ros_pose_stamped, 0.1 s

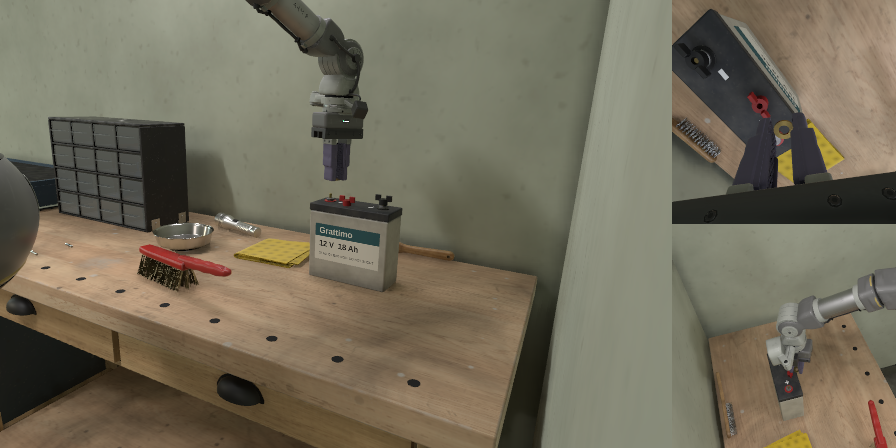R 646 -254 233, -1 0 -100, -90 44 1, 18. Camera -187 -679 375, 86 43 -26, 46 -89 4
pose: {position: {x: 0.6462, y: -0.2540, z: 0.2333}, orientation: {x: 0.529, y: -0.849, z: -0.004, w: 0.003}}
gripper: {position: 0.0179}

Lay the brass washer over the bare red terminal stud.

pose: {position: {x: 0.6788, y: -0.2271, z: 0.2238}, orientation: {x: 0.532, y: -0.847, z: -0.001, w: 0.001}}
gripper: {position: 0.0000}
